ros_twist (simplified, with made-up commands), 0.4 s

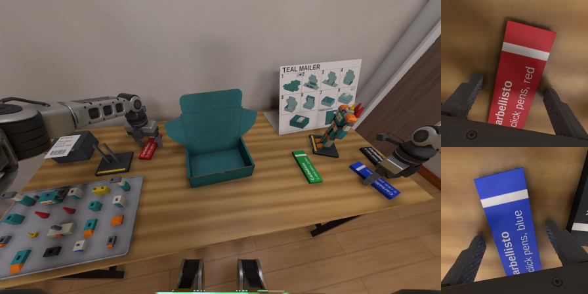R 402 -575 776, 0 0 -100, 41 -91 0, 80. L 570 317 776, 0 1 -100, -7 -100 -1, 80. Base. Head 0 48. Camera 119 0 1261, 67 0 -74, 0 -100 0

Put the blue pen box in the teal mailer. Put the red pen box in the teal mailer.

right_twist: {linear: {x: 0.000, y: 0.000, z: -0.004}, angular: {x: 0.00, y: 0.00, z: -0.01}}
right_gripper: {position: 0.046}
left_twist: {linear: {x: -0.001, y: -0.001, z: -0.005}, angular: {x: 0.00, y: 0.01, z: 0.00}}
left_gripper: {position: 0.046}
cmd_vel: {linear: {x: 0.000, y: 0.000}, angular: {z: 0.000}}
head: {pan: 0.00, tilt: 0.00}
